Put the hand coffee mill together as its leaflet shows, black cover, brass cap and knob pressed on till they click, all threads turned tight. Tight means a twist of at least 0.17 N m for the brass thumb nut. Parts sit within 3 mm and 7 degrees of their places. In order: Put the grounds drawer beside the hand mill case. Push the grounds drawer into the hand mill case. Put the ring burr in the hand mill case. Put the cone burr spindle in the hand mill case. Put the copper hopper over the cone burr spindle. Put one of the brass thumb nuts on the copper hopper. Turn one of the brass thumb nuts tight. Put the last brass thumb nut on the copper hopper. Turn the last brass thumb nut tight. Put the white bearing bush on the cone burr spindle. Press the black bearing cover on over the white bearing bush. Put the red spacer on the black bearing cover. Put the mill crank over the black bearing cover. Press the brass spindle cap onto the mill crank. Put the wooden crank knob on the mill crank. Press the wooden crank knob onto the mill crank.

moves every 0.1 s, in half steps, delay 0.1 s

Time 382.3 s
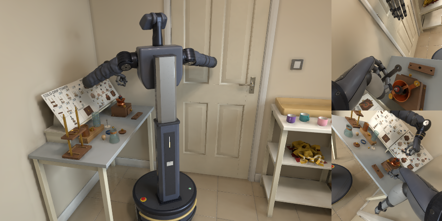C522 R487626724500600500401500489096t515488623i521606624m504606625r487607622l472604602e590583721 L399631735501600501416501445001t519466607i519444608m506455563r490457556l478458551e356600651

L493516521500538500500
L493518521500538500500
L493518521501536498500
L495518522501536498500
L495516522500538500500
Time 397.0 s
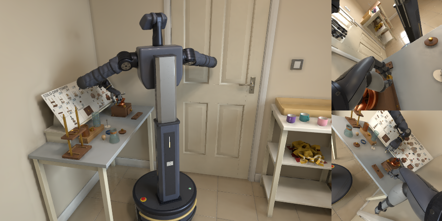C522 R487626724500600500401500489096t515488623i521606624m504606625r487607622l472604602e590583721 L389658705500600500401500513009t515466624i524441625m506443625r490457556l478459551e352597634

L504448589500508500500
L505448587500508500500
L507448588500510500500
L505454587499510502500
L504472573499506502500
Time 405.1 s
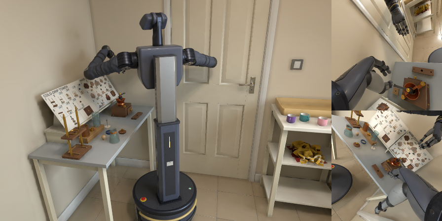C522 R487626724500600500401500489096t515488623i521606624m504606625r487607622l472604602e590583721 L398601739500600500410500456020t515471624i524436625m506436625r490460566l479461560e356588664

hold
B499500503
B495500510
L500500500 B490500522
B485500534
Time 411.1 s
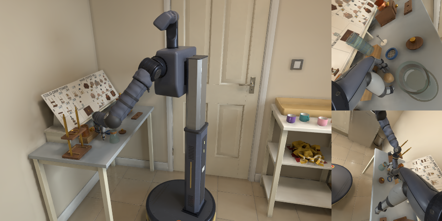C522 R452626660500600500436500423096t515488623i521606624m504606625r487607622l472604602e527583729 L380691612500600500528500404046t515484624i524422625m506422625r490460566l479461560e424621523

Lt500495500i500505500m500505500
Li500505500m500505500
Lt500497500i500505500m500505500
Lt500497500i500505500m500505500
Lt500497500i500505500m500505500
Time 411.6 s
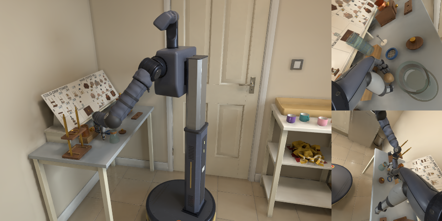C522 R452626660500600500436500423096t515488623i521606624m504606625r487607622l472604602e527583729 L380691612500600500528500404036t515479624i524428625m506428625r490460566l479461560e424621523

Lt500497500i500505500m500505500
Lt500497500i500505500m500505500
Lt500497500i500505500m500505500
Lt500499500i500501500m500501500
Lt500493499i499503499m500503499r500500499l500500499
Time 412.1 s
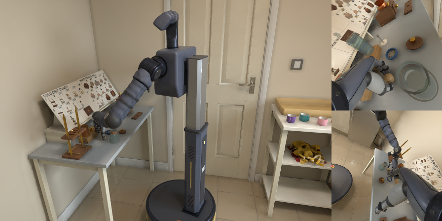C522 R452626660500600500436500423096t515488623i521606624m504606625r487607622l472604602e527583729 L380691612500600500528500404026t515477624i524435626m506435626r490460566l479461560e424621523

Lt501486497i499505498m500505497r500500497l501500497
Lt501482495i499507497m500507496
Lt501483496i499507498r500500497l501500497
Lt501483496i499509498m499509497r500500497l501500497
L500488500
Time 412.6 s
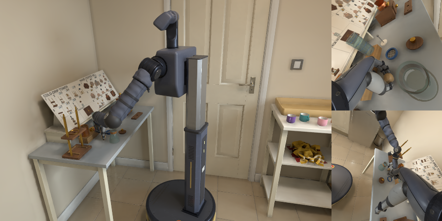C522 R452626660500600500436500423096t515488623i521606624m504606625r487607622l472604602e527583729 L380691612500600500528500404024t515475624i524435625m507435625r490460562l479461556e424621523

L500476500r500500497l500500498
L498470499l500500498
L500472500501500498500r500499497l500500498
L502482501
L500494500
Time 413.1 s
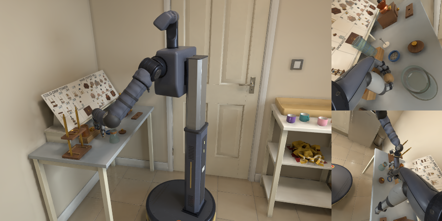C522 R452626660500600500436500423096t515488623i521606624m504606625r487607622l472604602e527583729 L380686612500600500528500404024t515475624i524436625m506436625r491460559l479461553e423620521

Lr499499499l500499499
hold
L499494502500498500500
L491464504500490500500m500508497r500499499l500499499
L482434508500480500500
L474416515500470500500
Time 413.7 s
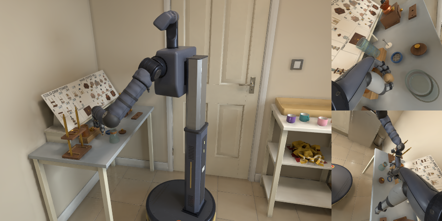C522 R452626660500600500436500423096t515488623i521606624m504606625r487607622l472604602e527583729 L379680613500600500533500406024t515475624i524436625m506436625r490458556l478459551e422619521

L470412518500464500500
L467412519500462500500
L467414519500462500500
L467414519498462499500
L467412519497462501500e469486540
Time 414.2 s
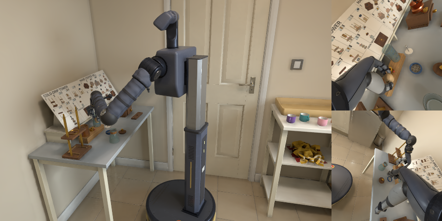C522 R452627660500600500436500423096t515488623i521606624m504606625r487607622l472604602e527583729 L370656617500600501563500422024t515475624i524436625m506436625r490458556l478459551e419617524

L465412518499462502500
L467416519500464500500
L471426516500468500500
L477438513500474500500
L487464507500486500500
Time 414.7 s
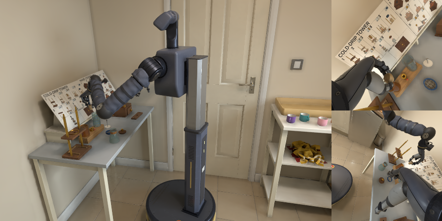C522 R452626660500600500436500423096t515488623i521606624m504606625r487607622l472604602e527583729 L362634622500600501585500447024t515475624i524436625m506436625r490458556l478459551e411613537

hold
hold
hold
hold
B500500496
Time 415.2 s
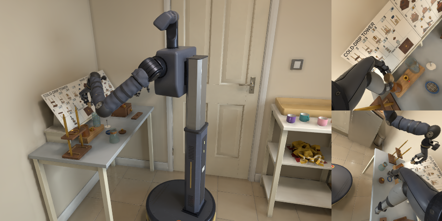C522 R452626660500600500436500423096t515488623i521606624m504606625r487607622l472604602e527583729 L360631622500600500587500450024t515475624i524436625m506436625r490458556l478459551e409612540

B500500485
B500500474
L503498504 B500500475
B500500486
L498500499 B503500491
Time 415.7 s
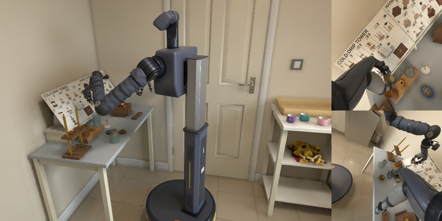C522 R456626663500600500432500427096t515488623i521606624m504606625r487607622l472604602e535583728 L363631632500600500583500445024t515475624i524436625m506436625r490458556l478459551e406612546

L497500494500498500500 B509500483
L496502498 B515500470
B521499458
L501502510 B525499448
R503502506 L502500508 B529498440
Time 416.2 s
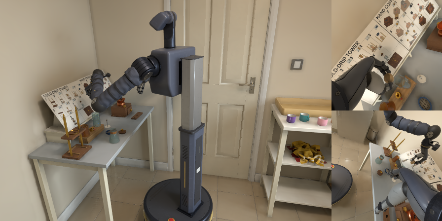C522 R458626674500600500424500435096t515488623i521606624m504606625r487607622l472604602e543583730 L362631653500600501577500437024t515475624i524436625m506436625r490458556l478459551e398612560

B533498433
L500498500500502500500 B535498428
R499500502 L499500502 B536498426
B537497423
B537497424
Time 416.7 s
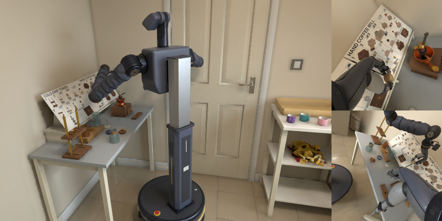C522 R468627698500600500410500457096t515488623i521606624m504606625r487607622l472604602e564583730 L369631704500600500557500418024t515475624i524436625m506436625r490458556l478459551e380612603

B535498429
B532498435
B529498440
L500498496 B525498448
B520499460
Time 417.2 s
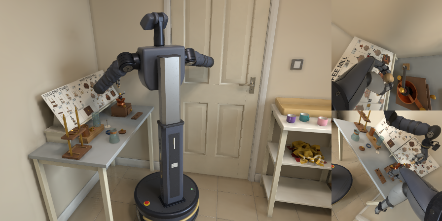C522 R483627719500600500402500481096t515488623i521606624m504606625r487607622l472604602e584583724 L390631749500600500534500406024t515475624i524436625m506436625r490458556l478459551e374612651

L499498497 B514499472
R497498496 B508499483
L495498493
L497498494500498500500
hold
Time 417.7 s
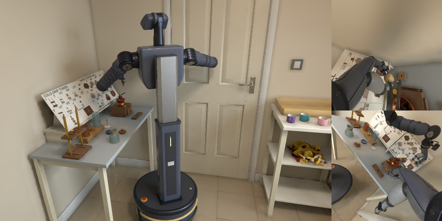C522 R489627724500600500401500489096t515488623i521606624m504606625r487607622l472604602e591583721 L397631761500600500528500404024t515475624i524436625m506436625r490458556l478459551e374612668

hold
hold
L498506504499500497500 B500500500
L496512503
L496530503497500496500
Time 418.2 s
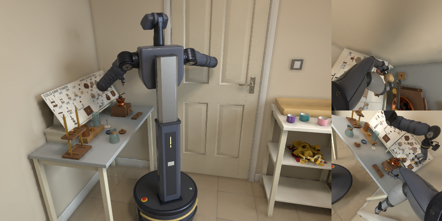C522 R489627724500600500401500489096t515488623i521606624m504606625r487607622l472604602e591583721 L397632761501600500528499404024t515475624i524436625m506436625r490458556l478459551e375612668

L499546502497500496500
L500534500499500497500
hold
hold
hold
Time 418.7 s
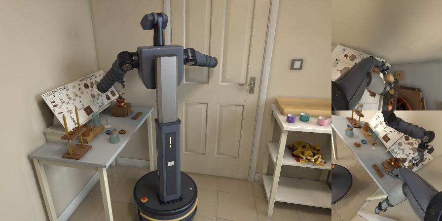C522 R488626724500600500401500489096t515488623i521606624m504606625r487607622l472604602e591583721 L397639762503600498528497404024t515475624i524436625m506436625r490458556l478459551e376614666

Li498509497m500507498r500499499l500499500
hold
hold
L501510503494500499500
L502518505488500501500
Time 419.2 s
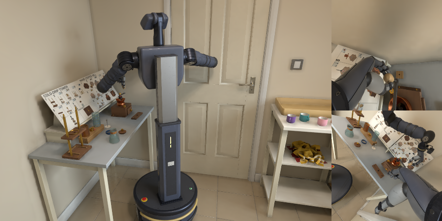C522 R488626724500600500401500489096t515488623i521606624m504606625r487607622l472604602e591583721 L397639762503600498528497404024t515475624i523436625m506436626r490457556l478458551e376614666

L503518506487500500500
L503516506488502501500
L501514503493502501500
L499510502
L497506501
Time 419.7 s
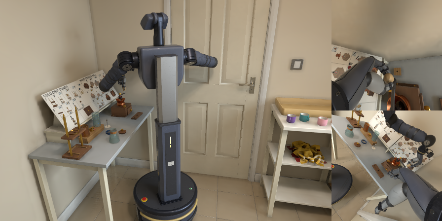C522 R489627724500600500401500489096t515488623i521606624m504606625r487607622l472604602e591583721 L397644763503599488527488405024t515475624i523436625m506436626r490457556l478458551e378613671

L497506501
L498508499
L501510498
L501506498
hold
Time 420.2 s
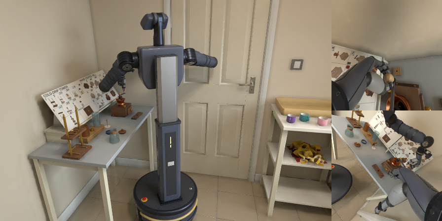C522 R489626724500600500401500489096t515488623i521606624m504606625r487607622l472604602e591583721 L397646763503599488527488405024t515475624i523436625m506436626r490457556l478458551e378614670

hold
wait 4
L500506500
L501512498
L501510498
hold
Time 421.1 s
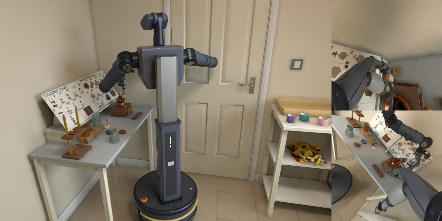C522 R489626724500600500401500489096t515488623i521606624m504606625r487607622l472604602e591583721 L397647762503599488527488405024t515475624i523436625m506436626r490457556l478458551e378615670

hold
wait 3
Lt501487497i500507498m500506498
Lt500495499i500502499m500502499
Lt500501500i500499500m500499500
Lt500502500i499498500m500498500
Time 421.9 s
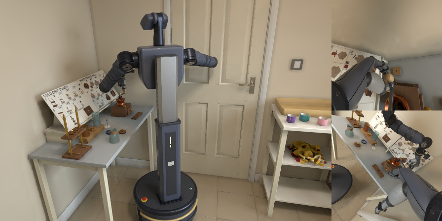C522 R489626724500600500401500489096t515488623i521606624m504606625r487607622l472604602e591583721 L397648762503599488527488405025t515476624i524435625m506435626r490457556l478458551e378615669

Lt500503500i499497500m500497500
Lt500503500i500496500m500496500
Lt500503500i500497500
Lt501500500i500497500m500496500r500501502l500501501
L500498500t500499500i500498500r500502506l501502505
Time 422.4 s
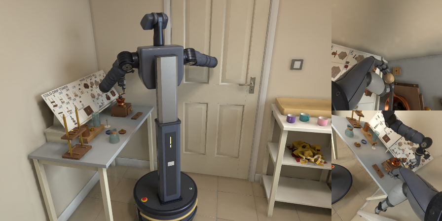C522 R489626724500600500401500489096t515488623i521606624m504606625r487607622l472604602e591583721 L397647762503599488527488405034t515480624i523431625m506430626r490457556l478458551e378615669

L501488498506500501500i501498500r500501504l500502504
L501476498512500502500t500499500r500503504l501502504
L500470496516500504500r500501505l501502503
L500470496515500506500l501501503
L499482497r500499503
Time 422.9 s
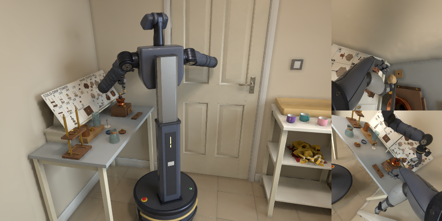C522 R489626724500600500401500489096t515488623i521606624m504606625r487607622l472604602e591583721 L397642762501600498528498404035t515478624i524428625m506428626r490460563l479462557e377615667

L500494500503500499500r500500502l500500501
Ll500500501
hold
Ll500499501
Lt500503501i499495501m500504498
Lt500514502i497484502m499517486
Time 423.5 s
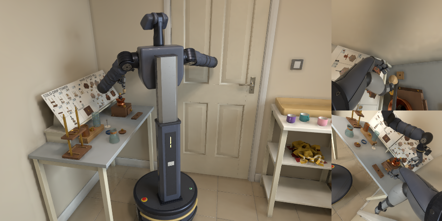C522 R488626724500600500401500489096t515488623i521606624m504606625r487607622l472604602e591583721 L397641762500600500528500404035t515478624i524428625m506428626r490460566l479461559e376615666

Lt500525501i494475501m499526469
Lt500528498i493474498m500523460
Lt500520497i494483496m501510469
Li497492497m501502481
hold
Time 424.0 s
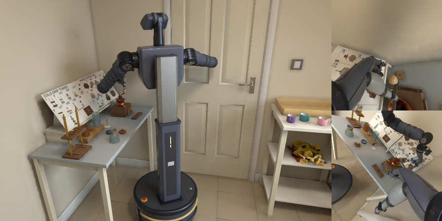C522 R489626724500600500401500489096t515488623i521606624m504606625r487607622l472604602e591583721 L397641762500600500528500404067t515510624i516398625m506457581r490460566l479461560e376615666

Lm500500495
Lt500501500m500500498
hold
hold
L504494497497512501500t500496501i500504500
L506490494496526500500t500487502i500512501
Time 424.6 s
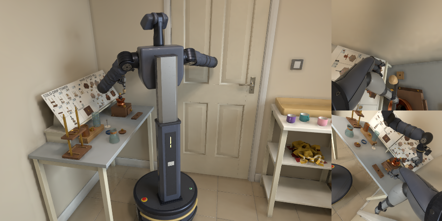C522 R489626724500600500401500489096t515488623i521606624m504606625r487607622l472604602e591583721 L397641762500600500526500404070t515512623i515398625m506456574r490460566l479461560e376615666

L506488492496534500500t500486501
L507488490494536499500t500489501i500506499
L509486491492536498500t500495499i500500499
L508486493491536500500t500501499
L508486493488536501500t500499500i500506500m500500499r500500499l500500499
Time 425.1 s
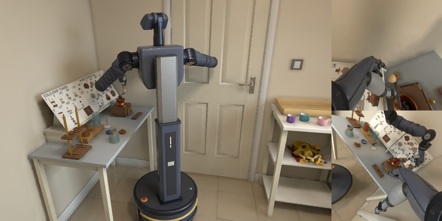C522 R488626724500600500401500489096t515488623i521606624m504606625r487607622l472604602e591583721 L399637760500600494495494400049t515497625i515410626m506456574r490460566l479461560e373611666

L511486492487536502500t500499500i500502500m500500499r500499500l501500500
L511488492487536502500t500498500i500501500m500501500
L511488492487534502500m500500501l500500501
L510486494486534504500i500504500m500500501
L510488494486534506500t500493500i500511500m500500498r500500497l500500498
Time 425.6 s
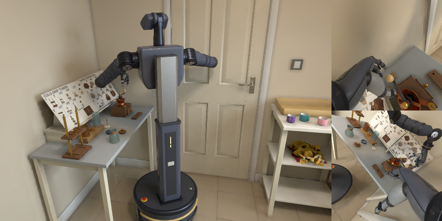C522 R488626724500600500401500489096t515488623i521606624m504606625r487607622l472604602e591583721 L401634757493598483462482409046t515496625i515412626m506457574r490459566l479461560e372606671

L511488492486534509500t500501500i500501500m500500499r500501500l501500500
L512490491486534509500t500501500i500495500m500500501
L512490491485534510500m500500501l500500501
L512492491487534511500
L514496491486532513500
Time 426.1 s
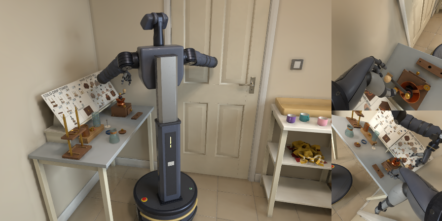C522 R488626724500600500401500489096t515488623i521606624m504606625r487607622l472604602e591583721 L404631755478594475438467429045t515495625i515412626m506457574r490460566l479461560e374600679

L512500491486532513500
L511502492488532514500
L510506494489532517500
L510512494491532518500
L507514495491532518500
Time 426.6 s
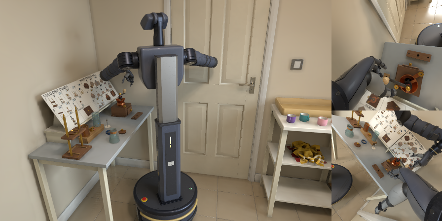C522 R488626724500600500401500489096t515488623i521606624m504606625r487607622l472604602e591583721 L406631753460588474426452453046t515495625i515412626m506457574r490460566l479461560e378596686

L506516497491530518500
L505516496491530520500
L504516497493532521500
L504518497495532522500
L504518497496530520500
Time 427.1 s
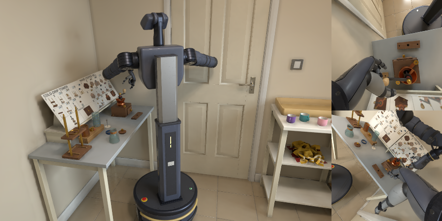C522 R489626724500600500401500489096t515488623i521606624m504606625r487607622l472604602e591583721 L407635752436575484427434482046t515495625i515412626m506457574r490460566l479461560e382595691

L504518497498530521500
L502516496499530522500
L500516496499530522500
L500518496501528523500
L502518496503528524500
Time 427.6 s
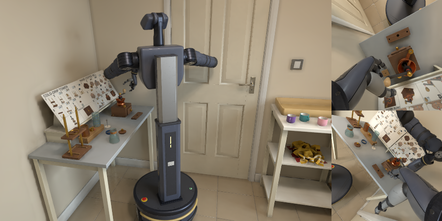C522 R489626724500600500401500489096t515488623i521606624m504606625r487607622l472604602e591583721 L406640752419559504441419503046t515495625i515412626m506457574r490460566l479461560e384595692

L502518496503530524500
L499518497504530522500
L499518497507528522500
L497518496508528523500
L498518495508528523500
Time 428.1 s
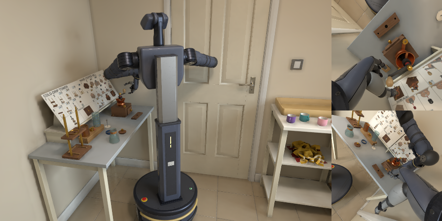C522 R489626724500600500401500489096t515488623i521606624m504606625r487607622l472604602e591583721 L406643752413541526461409512046t515495625i515412626m506457574r490460566l479461560e384596692

L500518496510528524500e491498495
L499518497511528522500
L497516496514528521500
L496516495514528521500
L496518495514528521500
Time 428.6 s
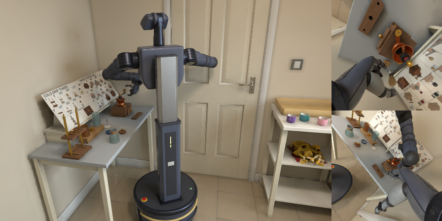C522 R489626724500600500401500489096t515488623i521606624m504606625r487607622l472604602e591583721 L406648752418516555487401508046t515495625i515412626m506457574r490460566l479461560e382596690

L497516496513524518500
L499514497513520514500
L498508499507512508500
hold
hold
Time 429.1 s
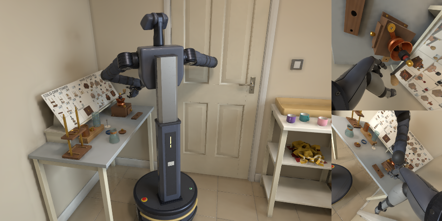C522 R489626724500600500401500489096t515488623i521606624m504606625r487607622l472604602e591583721 L406651753428500569500400500046t515495625i515412626m506457574r490460566l479461560e379597687

hold
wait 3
L484500517
L469500533
L463500539
L468502535
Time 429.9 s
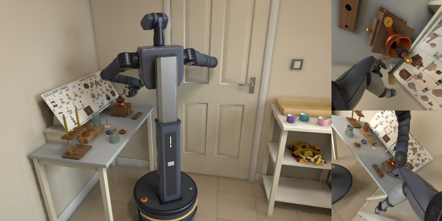C522 R489626724500600500401500489096t515488623i521606624m504606625r487607622l472604602e591583721 L401651757428500569500400500046t515495625i515412626m506457574r490460566l479461560e379596687

L480500521
L494500506501502498500
L500500500
Lt500499500i500503500
Lt500498500i500504500
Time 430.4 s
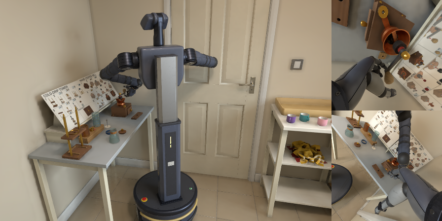C522 R489626724500600500401500489096t515488623i521606624m504606625r487607622l472604602e591583721 L398651761428500570500400500046t515495625i515412626m506457574r490460566l479461560e378595687

Li500504500
Li500504500
Lt500498500i500504500
Li500504500
Lt500503500i500504500
Li500505500
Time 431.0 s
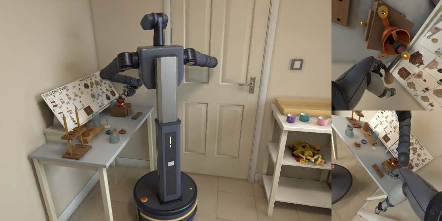C522 R489626724500600500401500489096t515488623i521606624m504606625r487607622l472604602e591583721 L398651761428500570500400500040t515493625i515419626m506457574r490460566l479461560e378595687

Li500505500
Lt500503500i500506500
Lt500503500i500506500
Li500506500
Lt500503499i500506499
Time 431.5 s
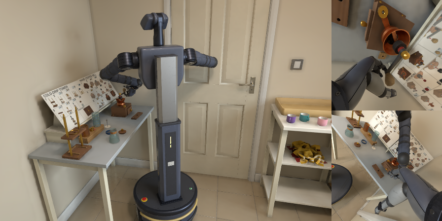C522 R489626724500600500401500489096t515488623i521606624m504606625r487607622l472604602e591583721 L398651761428500570500400500041t515497625i515426626m506457574r490460566l479461560e378595687

Lt500503499i500506499
Lt500501500i500502500
Lt500490501i501509498m500500499r500499499l500500499
Lt501476500i503521493m500500497r500500497l500500497
Lt502463496i505532486m500500497
